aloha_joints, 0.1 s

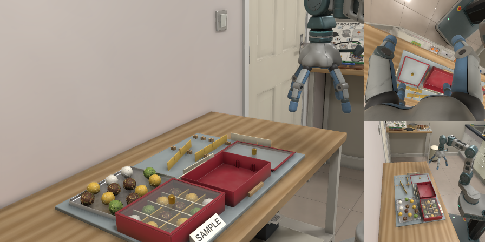R joints 60 -36 1 89 -29 90 -85, 448 -240 221, 0 0 -100, 0 100 0, 160, tips 0 -93 158, 93 0 158, 0 93 158, -93 0 158. Torso joints 523. Base. Camera -271 631 520, 82 -49 -30, -53 -85 -5
[1.041, -0.621, 0.015, 1.556, -0.501, 1.571, -1.490, 1.00, 0.000, -0.093, 0.158, 0.093, 0.000, 0.158, 0.000, 0.093, 0.158, -0.093, 0.000, 0.158, 0.523, 0.000, 0.000, 0.000]

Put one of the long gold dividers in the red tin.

[1.041, -0.621, 0.015, 1.556, -0.501, 1.571, -1.490, 1.00, 0.000, -0.093, 0.158, 0.093, 0.000, 0.158, 0.000, 0.093, 0.158, -0.093, 0.000, 0.158, 0.523, 0.000, 0.000, 0.000]
